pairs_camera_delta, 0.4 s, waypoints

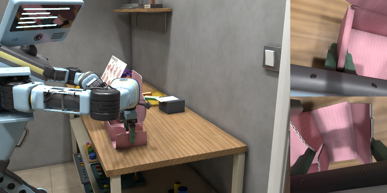R -69 165 1373, 1 94 33, 27 31 -91, 105. L -128 115 1631, 52 77 36, 27 26 -93, 9. Base. Camera 572, -2 -96 -27

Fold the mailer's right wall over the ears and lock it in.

R: position x=+1 y=+36 z=+16 rotation rx=-2.1 ry=+0.2 rz=-1.0 grip=-14 | L: position x=+0 y=+1 z=+1 rotation rx=+0.2 ry=+0.0 rz=-0.2 grip=-1 | base forward=+0 left=+0 turn_left=+0.0
